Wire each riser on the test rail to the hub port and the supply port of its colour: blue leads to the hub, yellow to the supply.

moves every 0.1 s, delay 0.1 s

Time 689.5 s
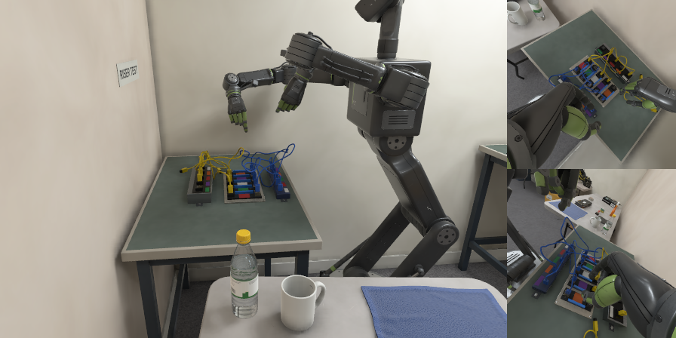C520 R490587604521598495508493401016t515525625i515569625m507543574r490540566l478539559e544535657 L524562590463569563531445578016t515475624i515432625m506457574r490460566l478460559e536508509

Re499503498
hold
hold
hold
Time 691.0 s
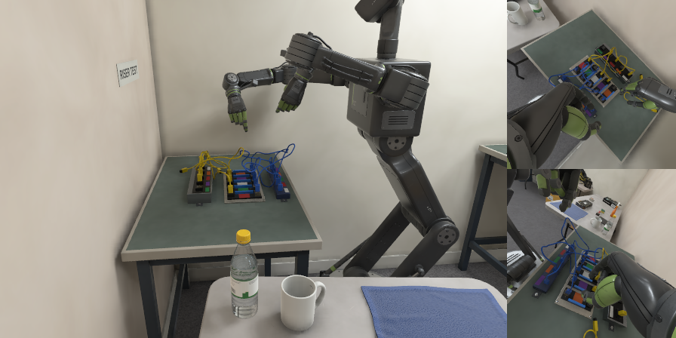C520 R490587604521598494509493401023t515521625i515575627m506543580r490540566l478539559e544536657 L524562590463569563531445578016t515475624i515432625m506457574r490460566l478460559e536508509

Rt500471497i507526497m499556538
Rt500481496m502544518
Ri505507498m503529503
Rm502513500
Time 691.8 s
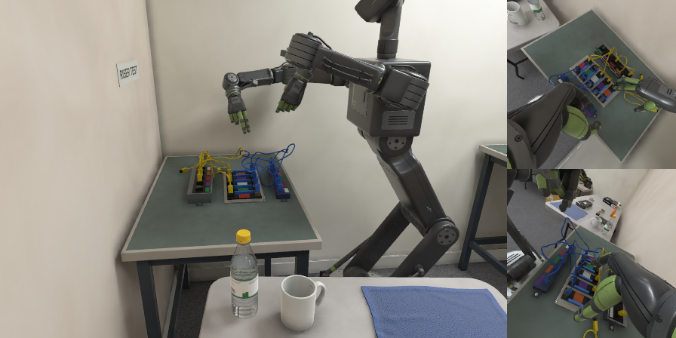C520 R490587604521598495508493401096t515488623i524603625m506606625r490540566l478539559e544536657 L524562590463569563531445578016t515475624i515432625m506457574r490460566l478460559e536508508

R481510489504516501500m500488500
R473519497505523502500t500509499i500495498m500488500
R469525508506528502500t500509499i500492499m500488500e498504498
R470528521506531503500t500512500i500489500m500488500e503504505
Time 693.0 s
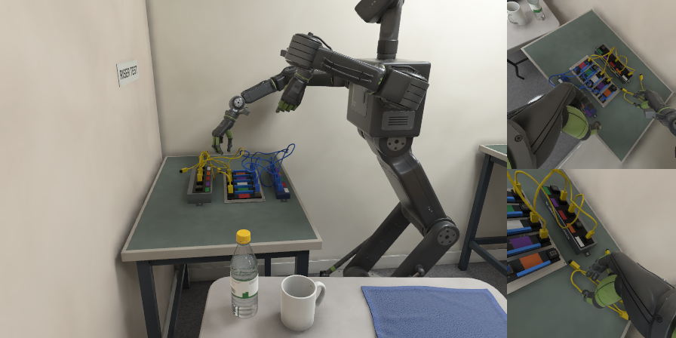C520 R465620626509600502415509448025t515526624i523567626m506566626r490540566l478539559e546540660 L524562590463569563531445578016t515475624i515432625m506457574r490460566l478460559e536508508

R501513504502505501500t500502499i500498499m500498499r501500500l501500500
R501507501t500501500i500501500m501500500r500500501
R502502500t500498501m500501501r500500501l500500501
R501499499500500500500
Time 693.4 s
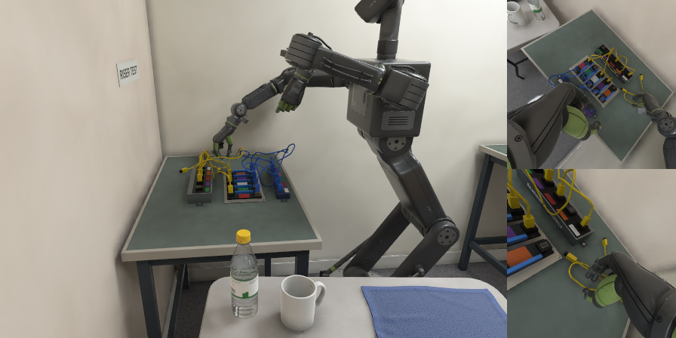C520 R464626628508600504411509454021t515529624i523565625m507565625r490540566l479539559e546541659 L524562590463569563531445578016t515475624i515432625m506457574r490460566l478460559e536508508

hold
hold
R501500499500501500500t500501499i500499500
R500509498497504500500
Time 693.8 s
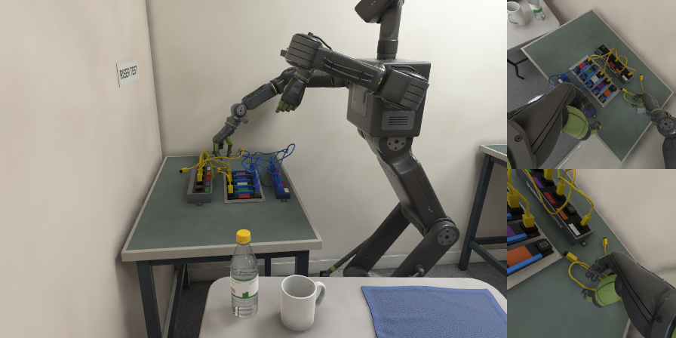C520 R464626628508600504411509455022t515528625i523566625m506565626r490540566l479539560e546542659 L524562590463569563531445578016t515475624i515432625m506457574r490460566l478460559e536508508

R499519497494506499500t500501500
R499522498495504499500
R500518499
R501511499
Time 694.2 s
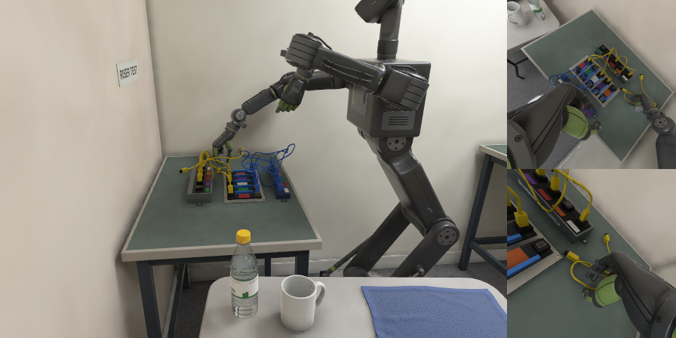C520 R464634627509600497409507459021t515529624i523565625m506565626r490540566l479539560e545549657 L524562590463569563531445578016t515475624i515432625m506457574r490460566l478460559e536508508

R502506499
hold
R504505500t500505500i500496500m500498501
Rm500497501
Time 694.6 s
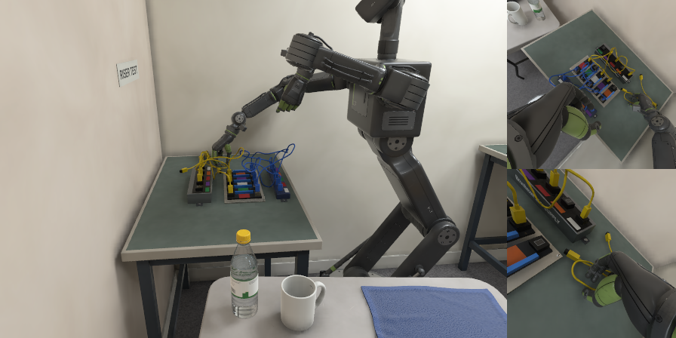C520 R463635626508600497409506459019t515529624i523564625m506562624r490540566l479539560e545550656 L524562590463569563531445578016t515475624i515432625m506457574r490460566l478460559e536508508

Rt500505500i500496500
Rt500505500i500496500m500497501
Rt499505500i500496500m500497501
Rt499505500i500495500m500497501
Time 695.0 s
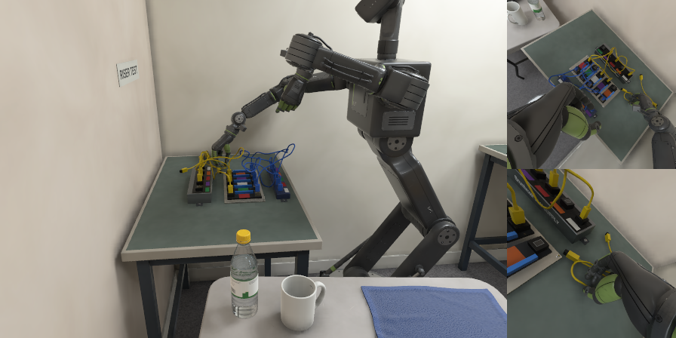C520 R463635626507600496409505459008t515536625i524559625m506558624r490540566l479539560e545550656 L524562590463569563531445578016t515475624i515432625m506457574r490460566l478460559e536508509

Rt500505500i500495500m500497501
Rt500505500i500495500m500497501
Rt500506500i500495500m500497501
Rt500506500i500494500m500496501
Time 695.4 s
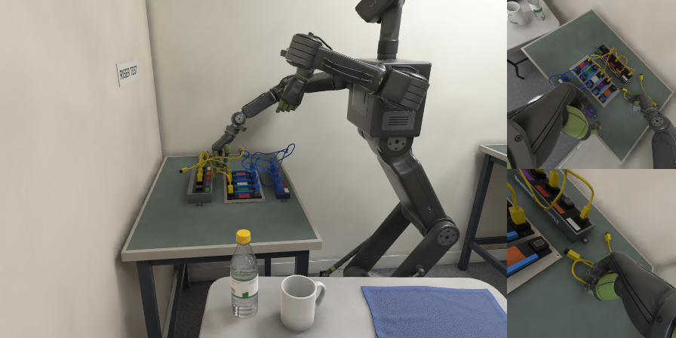C520 R463635626507600496409505459000t515540625i524554626m506554625r490540566l479539560e545550656 L524562590463569563531445578016t515475624i515432625m506457574r490460566l478460559e536508509

Rt500507499i500493499m500496501
Rm500496500
Rm500495500
Rt500511497i498497499m500498499r500500499
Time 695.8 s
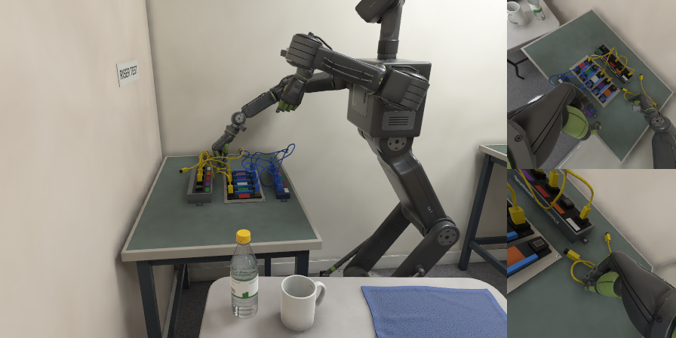C520 R463635626507600497409505459000t515541626i525549625m506551625r490540566l479539560e545550656 L524562590463569563531445578016t515475624i515432625m506457574r490460566l478460559e536508509

Rt501515495i498496498m500497498r500500497l500500498
Rt501519494i498494498m499495497l501500497
Rr500500497
R505504500l501500498e497499497
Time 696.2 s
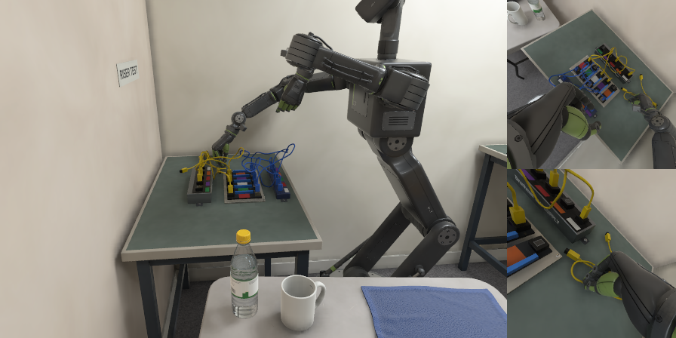C520 R463635626508600497409506459000t515542626i524548625m506551625r490540564l479539558e545550656 L524562590463569563531445578016t515475624i515432625m506457574r490460566l478460559e536508509

R505499501t501510497i499499500m500499499l500501500e500495500
R505492500501501499500t501497499i501508501m501507500r500500502l500500502
R507487495501505499500t501487499i501513500m501513500
R509485490501510500500t501484499i501516501m500512500r500500502l500500502
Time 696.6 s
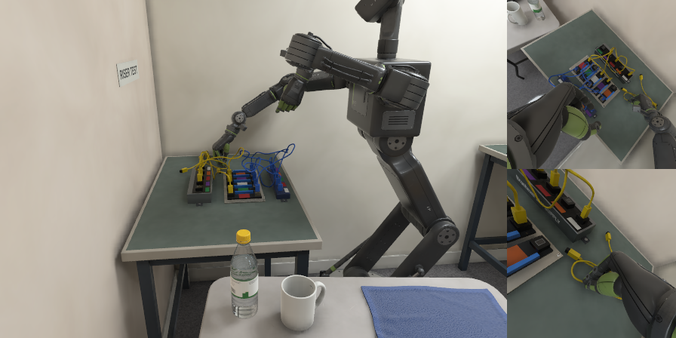C520 R464634627509600497408507461000t514543625i524552626m506555625r490540564l479539558e545545657 L524562590464569563531445578016t515475624i515432625m506457574r490460566l478460559e536508509

R513489487500514500500i499512499r500500502l500500501
R514493486500515499500t500495500i499505499l500500501e496478497
R511497488500513499500e498491498
R508499492500510500500e500498500 Le499502501
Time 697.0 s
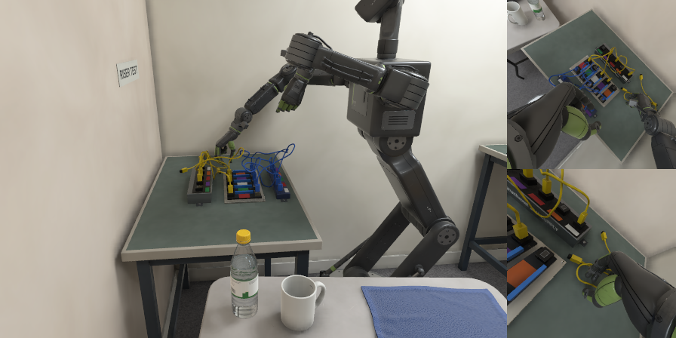C520 R468630622508600496403507479021t515528624i524565625m506565625r490540566l479539559e544536657 L524562590463569563531445578016t515475624i515432625m506457574r490460566l478460559e536508508

R505499496e502502502
R502498498500502500500e502504502
hold
hold
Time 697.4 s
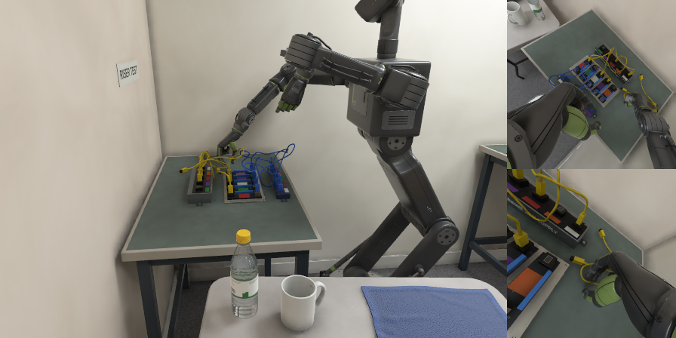C520 R470630620508600495401507486021t515528625i524564625m506565625r490540566l479539560e544537658 L524562590464569563531445578016t515475624i515432625m506457574r490460566l478460559e536508509

hold
hold
R501498498500503500500t500501500m500499500
R500498498500505500500e502504501
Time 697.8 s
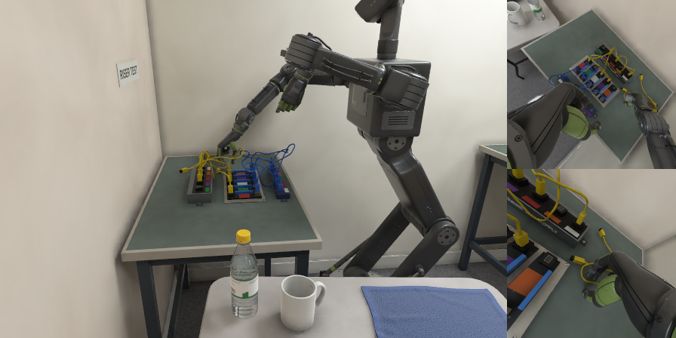C520 R470630620508600495401507487021t515528625i524564625m506565625r490540566l479539560e544536658 L524562590463569563531445578016t515475624i515432625m506457574r490460566l478460559e536508508

R500498497500509501500e502510502
R500498497501513501500
R500498496501517501500
R498496494501520501500
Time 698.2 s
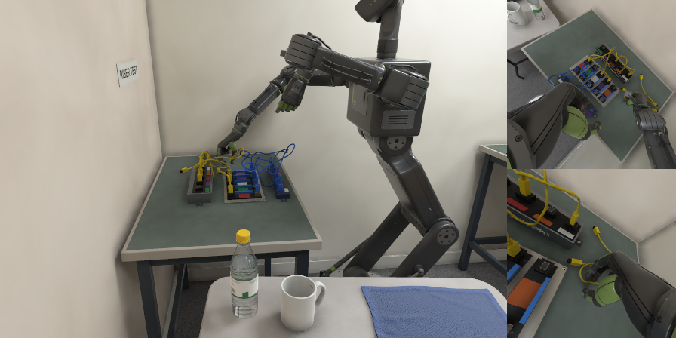C520 R469630619505600494400506505020t515529625i524564625m506564625r490540566l479539560e545539658 L524562590463569563531445578016t515475624i515432625m506457574r490460566l478460559e536508509

R498497494501522501500
R498498493501523501500
R498499494501523501500
R497498494501523501500
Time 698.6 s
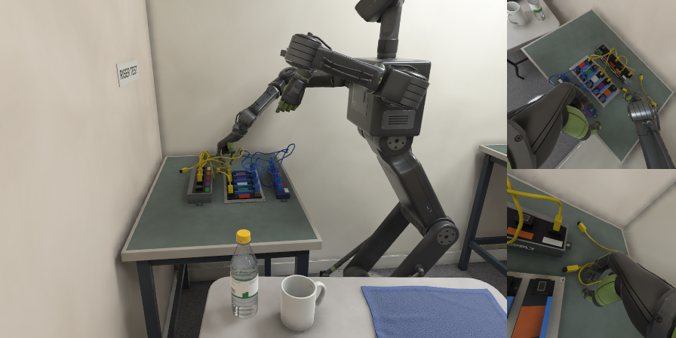C520 R467629617501600494408503538020t515529625i524564625m506564625r490540566l479539560e541542654 L524562590463569563531445578016t515475624i515432625m506457574r490460566l478460559e536508508

R498498494501522501500e488504481
R498499494501521501500e488503480
R499499495501518501500
R499499495501515501500
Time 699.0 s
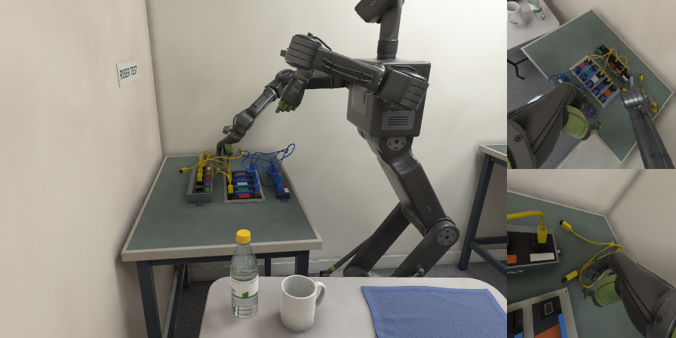C520 R466629615497600495423501564020t515529625i524564625m506564625r490540566l479539560e537543646 L524562590463569563531445578016t515475624i515432625m506457574r490460566l478460559e536508509

R499499497501511500500
R500499498501507500500
R501499499
hold
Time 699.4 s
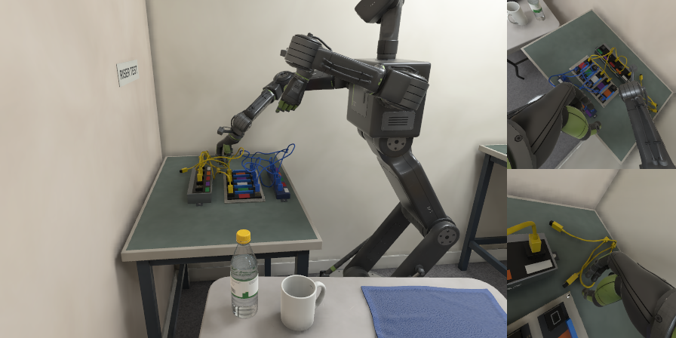C520 R465629614496600496431500573020t515529625i524564625m506564625r490540566l479539560e536545643 L524562590463569563531445578016t515475624i515432625m506457574r490460566l478460559e536508509

R501498499500500500500
R501498499
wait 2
R501505499
R500511499501500499500
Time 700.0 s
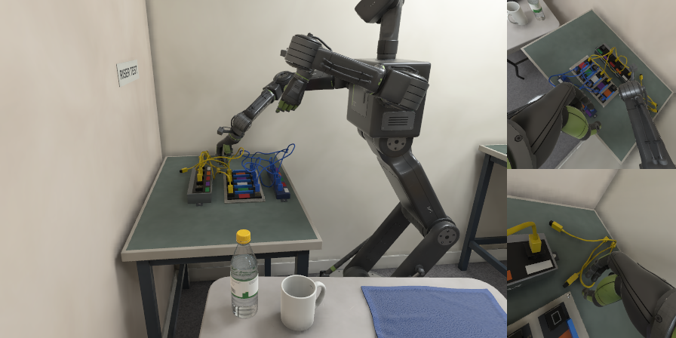C520 R465630614496600496431500573020t515529625i524564625m506564625r490540566l479539560e536545643 L524562590463569563531445578016t515475624i515432625m506457574r490460566l478460559e536508509

R500512499
R500510498
R501507499
R501504499
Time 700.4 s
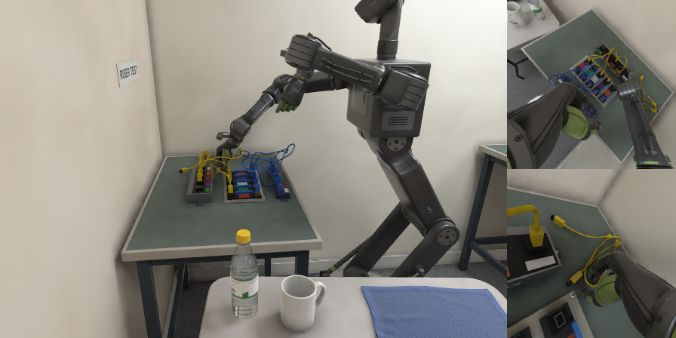C520 R464635614497600497431500573020t515529625i524564625m506564625r490540566l479539560e535548640 L524562590463569563531445578016t515475624i515432625m506457574r490460566l478460559e536508509

hold
hold
Rt499506500i500496500m500497501
hold
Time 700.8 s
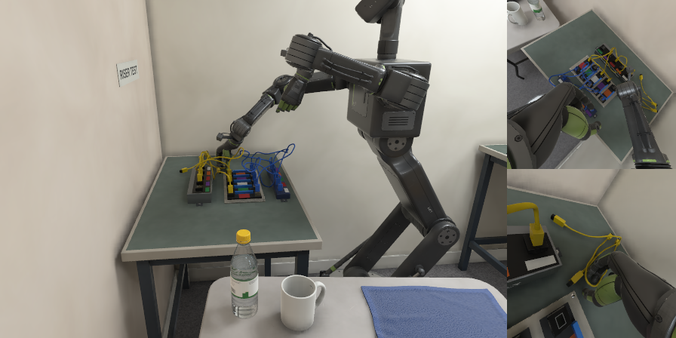C520 R464635614497600497431500573018t515530625i524563625m506563625r490540566l479539560e535549640 L524562590463569563531445578016t515475624i515432625m506457574r490460566l478460559e536508509

Rt500506500i500496501m500496501
Rt500506499i500496500m500496500
Rt500506500i500495500m500496501
Rt500505500i500494500m500496501
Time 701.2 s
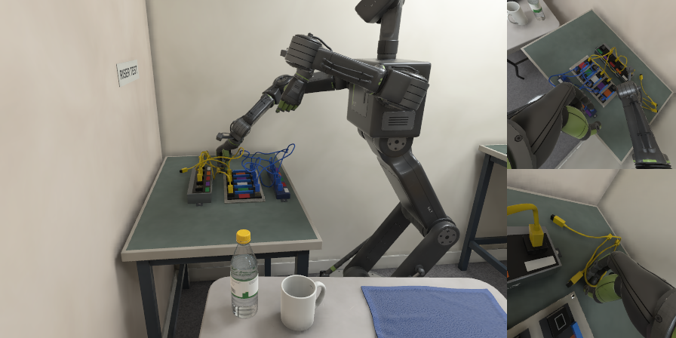C520 R464634614497600497432500573005t515538625i524558626m506557625r490540566l479539560e535549640 L524562590463569563531445578016t515475624i515432625m506457574r490460566l478460559e536508509

Rt500505500i500494500m500496500
R503502498500500499500t500507499i500493499m500495500
Rt500508499i499492499m500494500
Rt500503499i499492498
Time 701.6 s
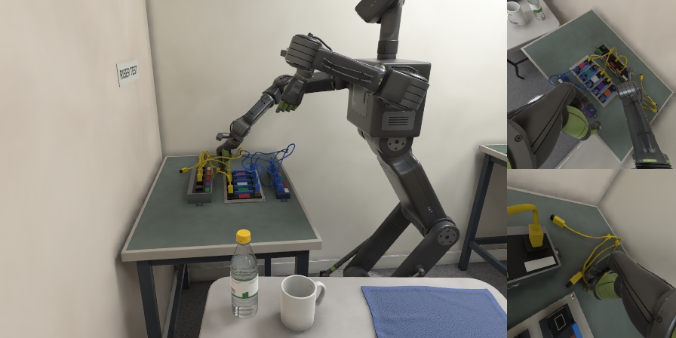C520 R464634614497600498432500573001t515539626i525554626m506555626r490540566l479539560e535549640 L524562590463569563531445578016t515475624i515432625m506457574r490460566l478460559e536508509

Rm500494499
Rt500506498i499496499m500498499
Rt501512497i498495499m500497498r500500499l500500499
Rt501517495i497493498m500495497r500500497l500500497
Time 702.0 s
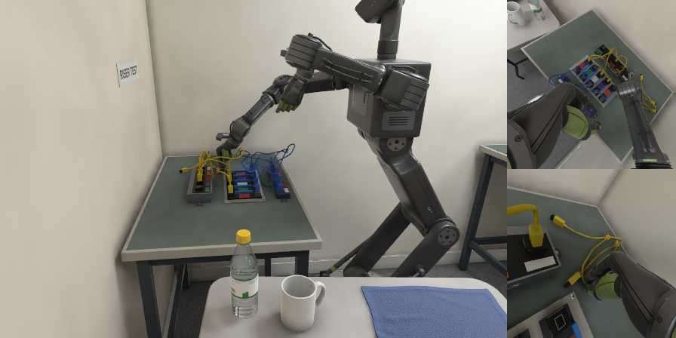C520 R464634614497600498432500573000t515537626i525552626m506553626r490540566l479539559e535549640 L524562590463569563531445578016t515475624i515432625m506457574r490460566l478460559e536508509

Rt501518494i497492497m500494497l501500497
Rr500500497
Rr500500497l501501498
Rm499494497r500500497l500500498
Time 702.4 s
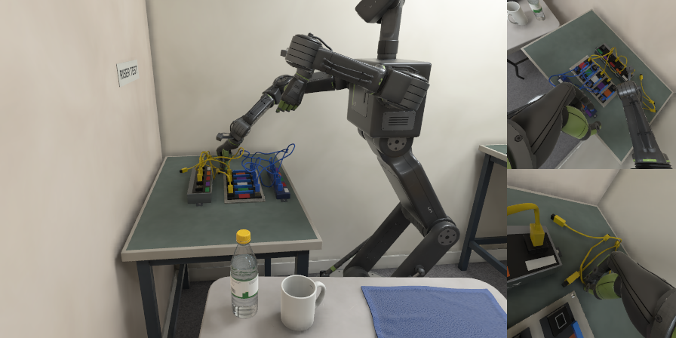C520 R464634614497600497431500573000t515539626i524549625m507553625r490540562l479540556e535549640 L524562590463569563531445578016t515475624i515432625m506457574r490460566l478460559e536508509

Rr500500497l500500498
Rr500500497l500500498
Rl500501498
R502500500r500501498l500501498 L500499497502497499500
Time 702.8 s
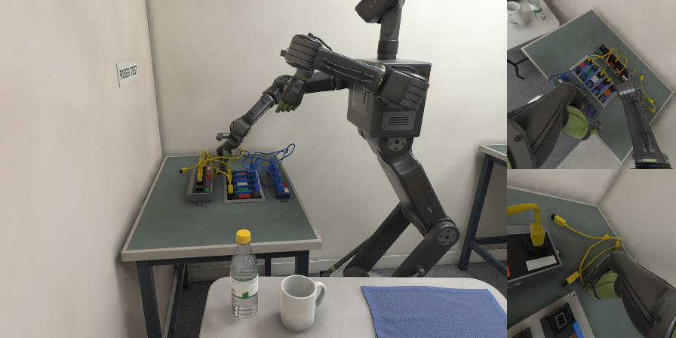C520 R464634614497600497431500573000t515539625i524549625m506553625r490540559l479540553e535549640 L524562590463569563531445578016t515475624i515432625m506457574r490460566l478460559e536508509

R502498500l500501498 L499499495505493498500
R502493500r499501498 L498499493507490497500
R501487499r499501499l500501499 L497498491508488497500
R501482499e499488502 L497498490509485496500
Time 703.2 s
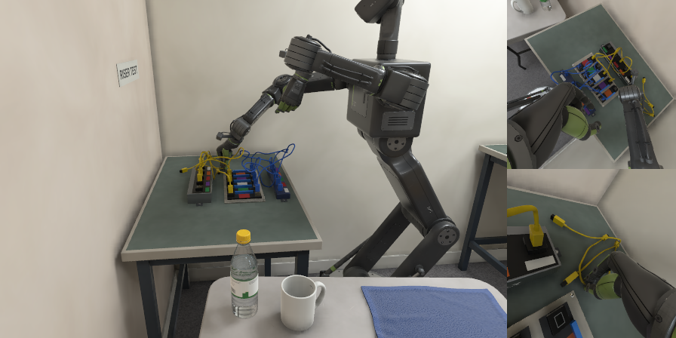C520 R464632614498600497432500573000t515539625i524549625m506552625r490541557l478541551e535547641 L522562587457564564519438576016t515475624i515432625m506457574r490460566l478460559e535510506

R501479499r500502499 L496498489510482495500
R501476499 L495499487512479493500
R501474499500499499500 L493499486514476492500
R501472499 L492499485515472492500e497508484
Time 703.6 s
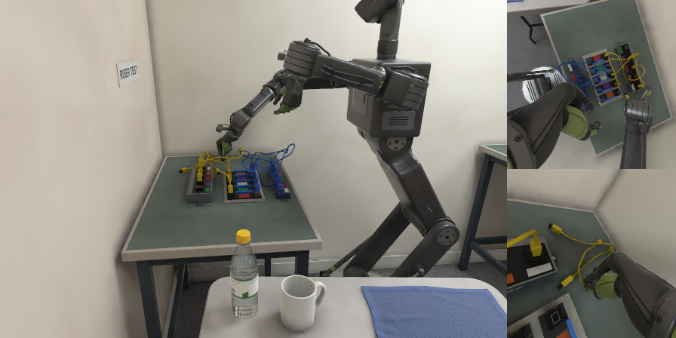C520 R465623614498600497431501573000t515539625i524549625m506552625r490543556l478542551e535541643 L519561582444558559490424565016t515475624i515432625m506457574r490460566l478460559e534514500

R501470499499499498500 L491499483516469491500e498507484
R501470500499498498500 L491499482517466490500
R501469500499498497500 L490500482518464489500
R501468499499498497500 L489500482518463488500
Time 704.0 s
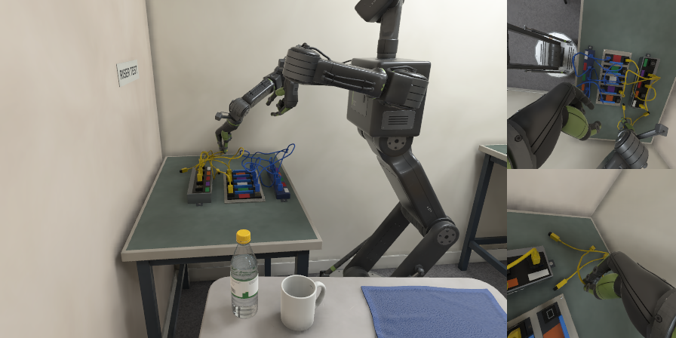C520 R465611614501600496430504571000t515539625i524549625m506553625r490543556l478542551e537535646 L514561575427555541454416530016t515475624i515432625m506457574r490460566l478460559e533517493

R501468499499498497500 L488500482517464488500
R501469499498497496500e502484502 L489500483516465488500
R501469500498497496500 L489500483515466488500
R501471500498498496500 L490500484513468489500
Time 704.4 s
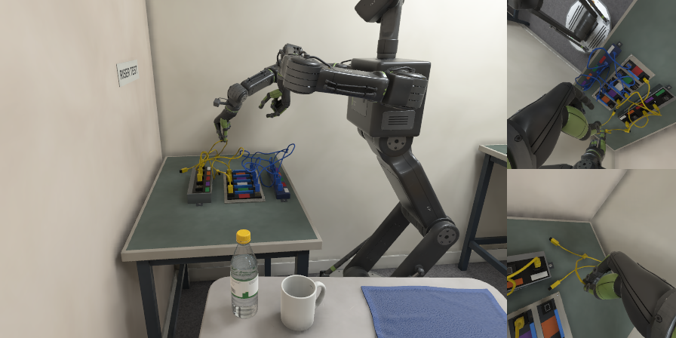C520 R465598614507600494428509569000t515539625i524549625m506552625r490543556l478542551e538528648 L509562566423562515436426480016t515475624i515432625m506457574r490460566l478460559e533523485

R501473500499498496500 L491500486512471490500
R501476500499498497500 L492501488511475491500e502506487
R500478500499498497500 L492501489509479492500
R501481499499498498500 L494500491507482493500
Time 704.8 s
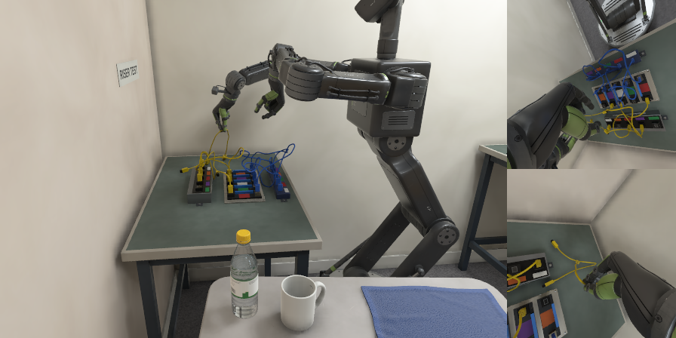C520 R465588614512599492427514566000t515539625i524549625m506552625r490543556l478542551e539524648 L505563561430572497441440445016t515475624i515432625m506457574r490460566l478460559e534526480

R501484498499498498500 L495500492506485494500
R501489500 L496500493505488495500
R501493499 L497500494504491496500
R501496499500500500500 L499499496503494498500
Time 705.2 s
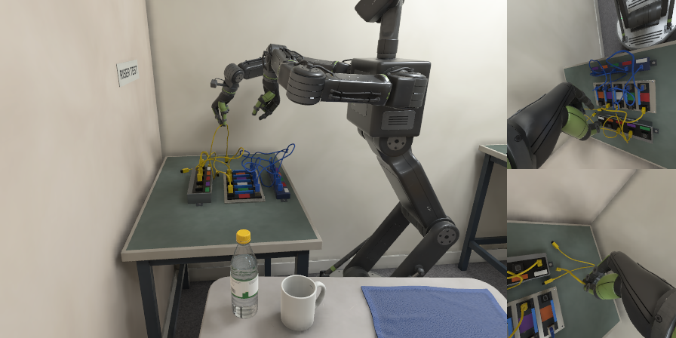C520 R465583614514599491426517565000t515540625i523549625m506552625r490543556l478542551e539522648 L503564558438578490449450431016t515475624i515432625m506457574r490460566l478460559e534528478

R501497499
hold
hold
hold
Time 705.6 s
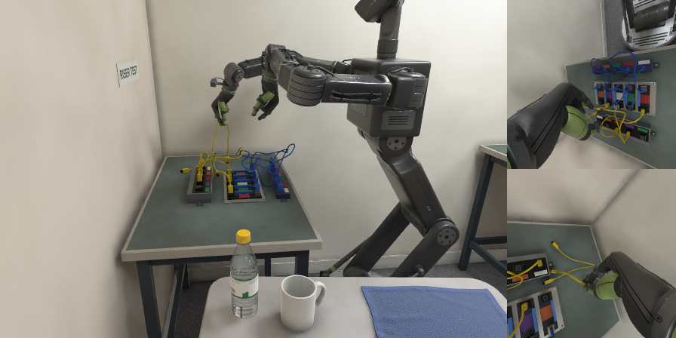C520 R465583614515599491426517565000t515540625i523549625m506552625r490543556l478542551e539522648 L503564557438578489450451429016t515475624i515432625m506457574r490460566l478460559e535528477

hold
R502498499 L499500497501496499500
R502496499 L498500495503492497500
R502494499499500499500 L496500493505489495500
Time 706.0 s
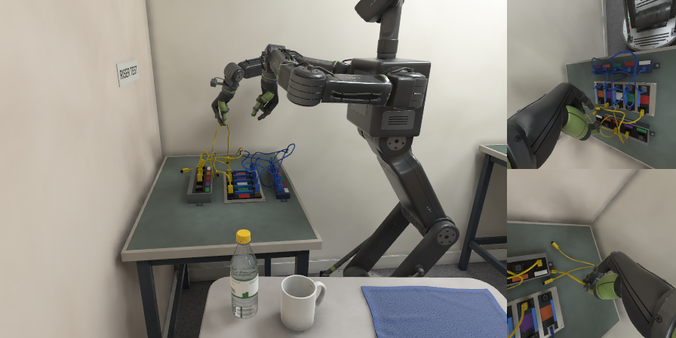C520 R465582614515599491426517565000t515540625i524549625m506552625r490543556l478542551e539522648 L502564557440579487453453425016t515475624i515432625m506457574r490460566l478460559e535528477

R502493499 L496500492506487494500
R503491499500499499500 L494501491507484493500
R504488499500499499500 L492501489508481492500
R505485499499499498500 L491502487509477490500
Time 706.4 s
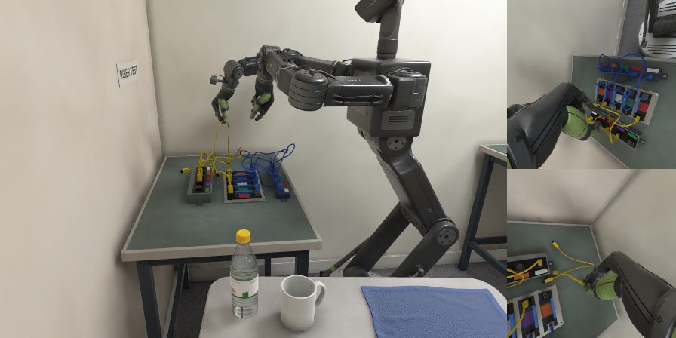C520 R466579614516598490426519564000t515540625i524549625m506552625r490543556l478542551e539521649 L499565553453587483468465412016t515475624i515432625m506457574r490460566l478460559e536531473

R505482499499498498500e501490498 L489503485510474488500
R506478499499498498500 L488503483512471487500e505508485
R506475498499498497500 L487504481513469486500e507509483
R507473498499498497500 L487505480513469486500e507510484
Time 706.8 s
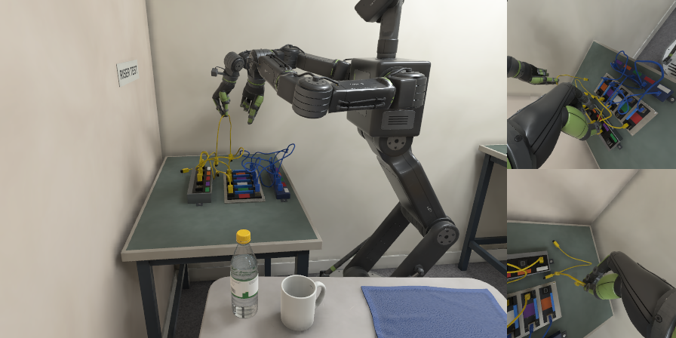C520 R468570614520597489425522562000t515540625i524549625m506552625r490543556l478542551e541516649 L495567546478596484504485401016t515475624i515432625m506457574r490460566l478460559e538535466

R508474498499498496500 L487507481513469485500e508511484
R507473500499498497500 L488505482513471486500e509511484
R506474499499498497500 L489505483512473487500
R506479500499498497500 L490507484510476488500
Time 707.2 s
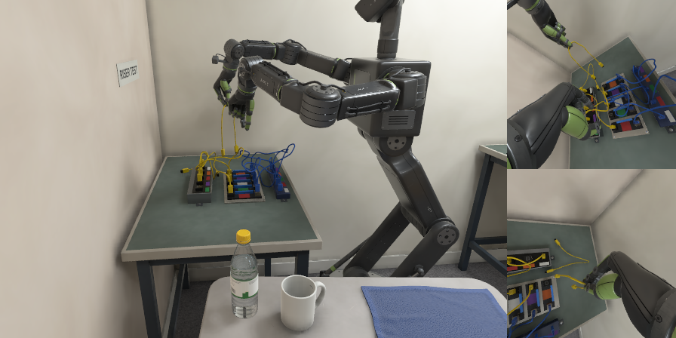C520 R470560614525596488424527560000t515540625i524549625m506552625r490543556l478542551e542512648 L490571539503600499544498410016t515475624i515432625m506457574r490460566l478460559e542539459

R505481500499498498500 L492505486509480489500
R505484500499499498500 L494504489508483491500
R504487499 L495503491506486493500
R503490499500499499500 L496502493505490495500
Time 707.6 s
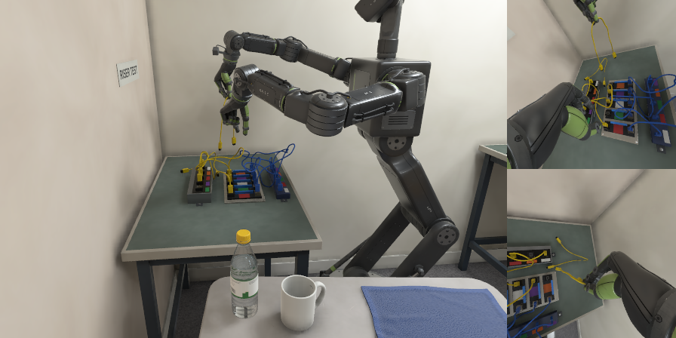C520 R472553614528595487424530558000t515540625i524549625m506552625r490543556l478542551e542510648 L487573535516598513566500425016t515475624i515432625m506457574r490460566l478460559e545543455

R503493500 L498502494504492496500
R502496500 L499501496502495498500
R502497500 L501499499501498499500
hold
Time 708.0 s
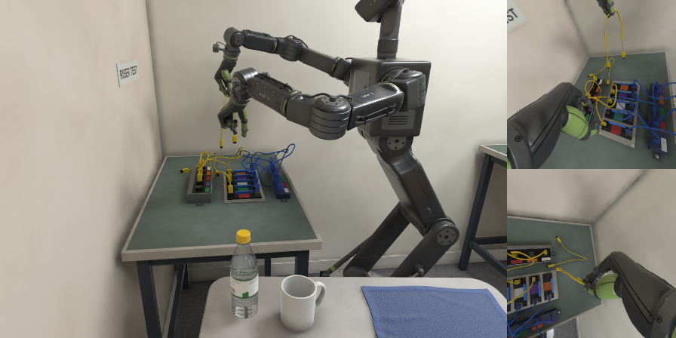C520 R472552614529595488424531557000t515540625i524549625m506552625r490543556l478542551e542509647 L486574533518597519572500430016t515475624i515432625m506457574r490460566l478460559e546544454

L501499500
hold
hold
hold
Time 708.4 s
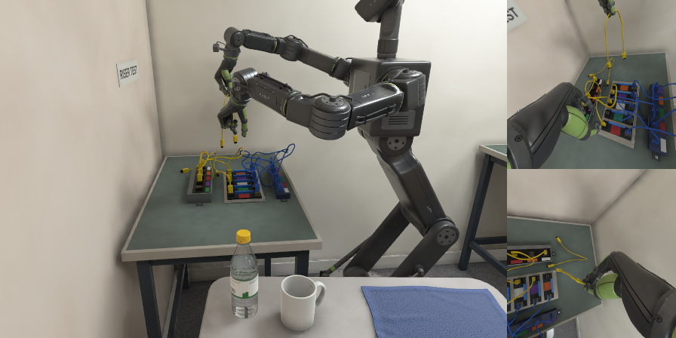C520 R472551614529595488424531557000t515540625i524549625m506552625r490543556l478542551e542509648 L486574533519596519572500430016t515475624i515432625m506457574r490460566l478460559e546544454

hold
hold
hold
R501499500
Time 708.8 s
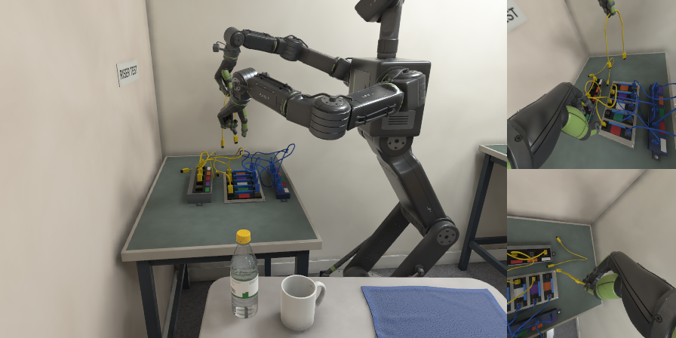C520 R472551614529595488424531557000t515540625i524549625m506552625r490543556l478542551e542509648 L486574533519596519572500430016t515475624i515432625m506457574r490460566l478460559e546544454

hold
hold
R502498500499501499500
R502498500498502499500
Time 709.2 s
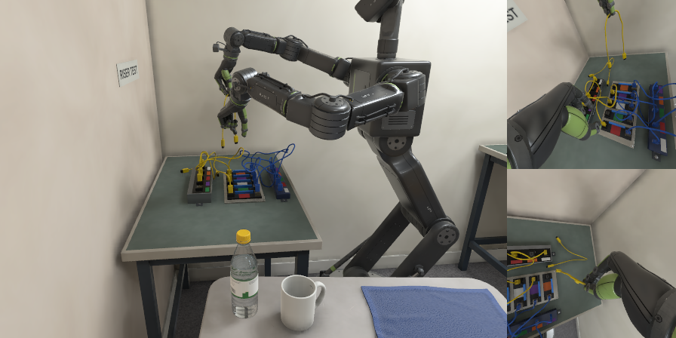C520 R472551614529595487425531558000t515540625i524549625m506552625r490543556l478542551e542509647 L486574533519596519572500430016t515475624i515432625m506457574r490460566l478460559e546544454

R502497500497503498500
R503496500496504497500
R503495499495505497500
R503495499494506496500
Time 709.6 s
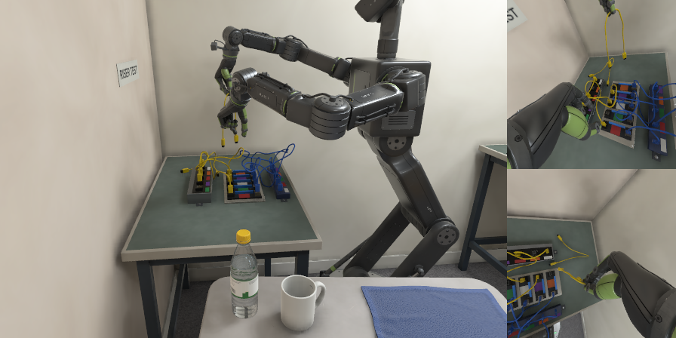C520 R473550614532593480429537560000t515540625i524549625m506552625r490543556l478542551e542509647 L486574533519596519572500430016t515475624i515432625m506457574r490460566l478460559e546544454

R503494500493507496500
R503494500493507496500
R503495500494507496500
R504495500494506495500
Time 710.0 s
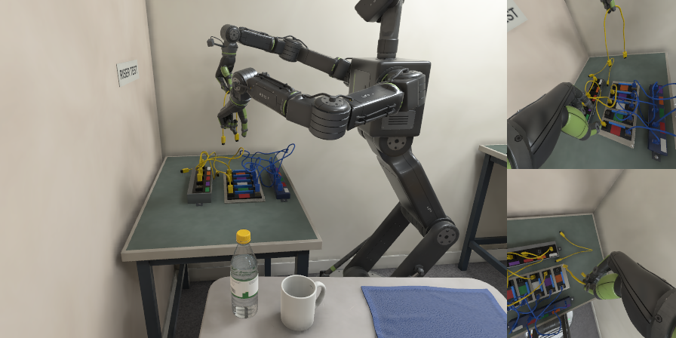C520 R474548613534588467438547563000t515540625i524549625m506552625r490543556l478542551e541510647 L486574533519596519572500430016t515475624i515432625m506457574r490460566l478460559e546544454

R503495500494505496500
R503495500495505497500
R503497500497504498500
R502498500498502499500
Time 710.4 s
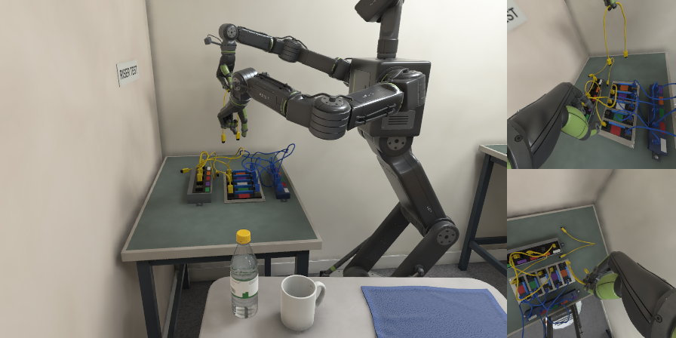C520 R475547613536584458445555563000t515540625i524549625m506552625r490543556l478542551e541510646 L486574533519596519572500430016t515475624i515432625m506457574r490460566l478460559e546544454

R502498500499501499500
hold
hold
hold
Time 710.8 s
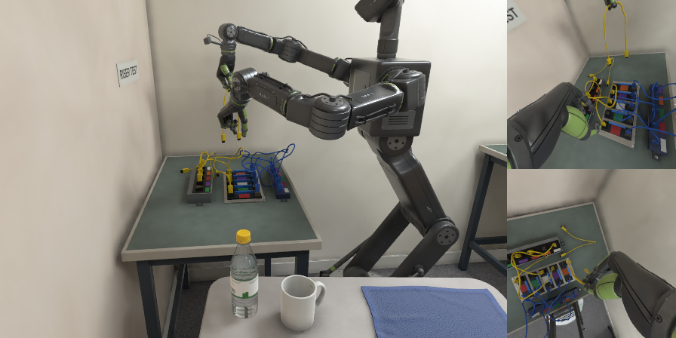C520 R475547613536583457447556563000t515540625i524549625m506552625r490543556l478542551e541510646 L486574533519596519572500430016t515475624i515432625m506457574r490460566l478460559e546544454

hold
R501499498 B500500499
R501499496 B501500497
R502499494500499500500 B502500495
